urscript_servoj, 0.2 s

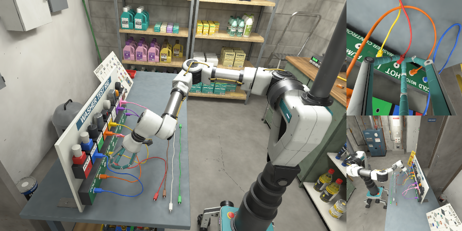R joints 94 15 -109 98 54 -66 -4, 702 84 79, 51 9 -86, -16 99 0, 6, tips 0 -20 198, 3 2 199, -4 1 200. Torso joints 298. Base. Camera 395 642 783, 10 -81 -57, -99 -16 6
servoj([1.6410, 0.2671, -1.8999, 1.7088, 0.9374, -1.1468, -0.0634])
rq_move(247)
set_thumb([0.000, -0.020, 0.198])
set_index([0.003, 0.002, 0.199])
set_middle([-0.004, 0.001, 0.200])
set_torso([0.298])
set_base([0.000, 0.000, 0.0000])

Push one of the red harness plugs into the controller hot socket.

servoj([1.6263, 0.2792, -1.9093, 1.7434, 0.8960, -1.1588, -0.0205])
rq_move(234)
set_thumb([0.000, -0.013, 0.196])
set_index([-0.011, -0.007, 0.193])
set_middle([0.012, -0.007, 0.193])
set_base([0.000, 0.000, 0.0004])
